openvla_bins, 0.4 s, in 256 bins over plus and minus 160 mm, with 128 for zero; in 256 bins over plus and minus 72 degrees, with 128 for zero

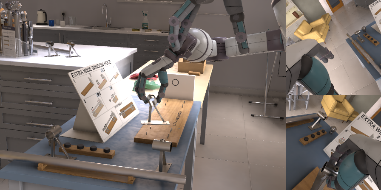R 36 13 1405, -3 97 24, -99 0 -11, 28, tips 22 34 153, 34 83 154, 9 83 154. L 146 -111 784, -4 97 26, 97 10 -22, 119, tips 21 14 152, 34 -130 154, 9 -130 154. Base. Camera 533, 3 -97 -26

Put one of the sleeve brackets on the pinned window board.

144 136 172 127 155 135 29 128 128 128 128 128 128 128 128 128 128 128 128 128 128 128 255 128 128 128 128 128 128 128 128 128 128 128 128
